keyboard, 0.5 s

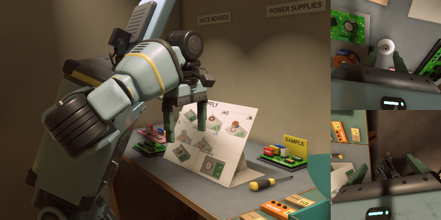R 41 220 805, 0 100 0, -68 0 -73, 110. L 108 468 1658, 0 100 -1, -87 0 -49, 42. Base. Camera 518, -1 20 98, 100 5 0

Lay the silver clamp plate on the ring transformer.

L> f24
